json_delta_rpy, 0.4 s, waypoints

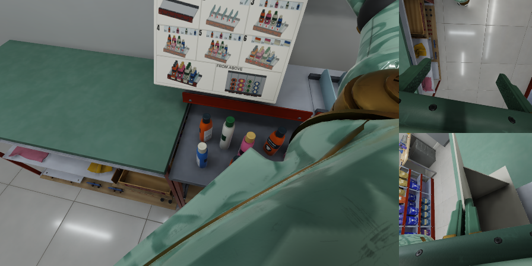R 484 -494 1268, 42 72 -55, 50 -70 -52, 3. L 325 379 1350, 1 0 -100, -43 90 0, 110. Base. Head -41 56. Camera 91 -47 1454, 42 -36 -83, -66 -75 0

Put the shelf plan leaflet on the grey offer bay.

{"right": {"position": {"x": -49.2, "y": -65.2, "z": -2.3}, "rotation": {"roll": 0.1, "pitch": -1.4, "yaw": 0.6}, "grip": 0.00}, "left": {"position": {"x": -0.5, "y": 0.2, "z": 0.1}, "rotation": {"roll": -0.1, "pitch": 0.0, "yaw": -0.3}}, "base": {"forward": 0.1, "left": 0.2, "turn_left": 0.0}, "head": {"pan": 0.2, "tilt": -0.2}}
